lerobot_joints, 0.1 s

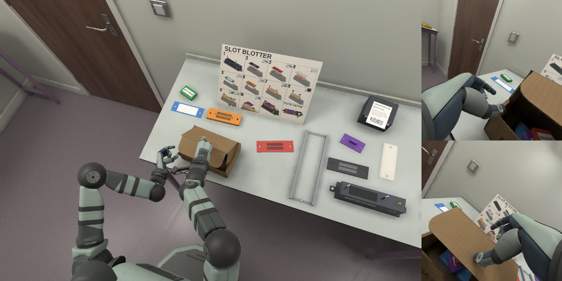R joints 145 -1 43 101 35 15 14, 590 23 189, 39 21 -90, 92 0 40, 40, tips 12 3 104, 13 75 105, 5 37 62, -9 34 55. L joints 118 21 50 122 82 62 109, 572 153 107, 82 -47 -34, -49 -87 1, 15, tips 12 -20 105, 13 -58 105, 6 -36 62, -8 -33 55. Torso joints 701. Base. Camera 243 -245 1184, 35 23 -91, 33 -94 -11
{"right_j1.pos": 145.3, "right_j2.pos": -0.8, "right_j3.pos": 43.5, "right_j4.pos": 101.2, "right_j5.pos": 35.2, "right_j6.pos": 15.1, "right_j7.pos": 13.5, "right_grip.pos": 50, "right_thumb_x.pos": 12.4, "right_thumb_y.pos": 3.1, "right_thumb_z.pos": 104.3, "right_index_x.pos": 12.7, "right_index_y.pos": 75.4, "right_index_z.pos": 105.1, "right_middle_x.pos": 5.5, "right_middle_y.pos": 36.8, "right_middle_z.pos": 62.3, "right_ring_x.pos": -8.6, "right_ring_y.pos": 33.9, "right_ring_z.pos": 55.3, "left_j1.pos": 118.1, "left_j2.pos": 20.6, "left_j3.pos": 50.1, "left_j4.pos": 122.1, "left_j5.pos": 81.9, "left_j6.pos": 62.2, "left_j7.pos": 108.7, "left_grip.pos": 19, "left_thumb_x.pos": 12.4, "left_thumb_y.pos": -19.7, "left_thumb_z.pos": 104.9, "left_index_x.pos": 12.8, "left_index_y.pos": -58.0, "left_index_z.pos": 105.5, "left_middle_x.pos": 5.6, "left_middle_y.pos": -36.5, "left_middle_z.pos": 62.0, "left_ring_x.pos": -8.2, "left_ring_y.pos": -33.4, "left_ring_z.pos": 55.0, "t1.pos": 700.6, "forward.pos": 0.0, "left.pos": 0.0, "turn_left.pos": 0.0}

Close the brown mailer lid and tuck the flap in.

{"right_j1.pos": 145.3, "right_j2.pos": -0.9, "right_j3.pos": 43.5, "right_j4.pos": 101.2, "right_j5.pos": 35.3, "right_j6.pos": 15.2, "right_j7.pos": 13.6, "right_grip.pos": 49, "right_thumb_x.pos": 13.0, "right_thumb_y.pos": 4.5, "right_thumb_z.pos": 104.6, "right_index_x.pos": 12.8, "right_index_y.pos": 75.2, "right_index_z.pos": 105.1, "right_middle_x.pos": 5.4, "right_middle_y.pos": 36.0, "right_middle_z.pos": 61.8, "right_ring_x.pos": -8.6, "right_ring_y.pos": 33.9, "right_ring_z.pos": 55.4, "left_j1.pos": 122.1, "left_j2.pos": 26.4, "left_j3.pos": 45.1, "left_j4.pos": 124.2, "left_j5.pos": 68.4, "left_j6.pos": 65.0, "left_j7.pos": 94.7, "left_grip.pos": 19, "left_thumb_x.pos": 12.5, "left_thumb_y.pos": -19.6, "left_thumb_z.pos": 104.9, "left_index_x.pos": 12.8, "left_index_y.pos": -57.7, "left_index_z.pos": 105.5, "left_middle_x.pos": 5.5, "left_middle_y.pos": -37.0, "left_middle_z.pos": 61.2, "left_ring_x.pos": -8.2, "left_ring_y.pos": -33.4, "left_ring_z.pos": 55.1, "t1.pos": 700.4, "forward.pos": 0.0, "left.pos": 0.1, "turn_left.pos": 0.0}
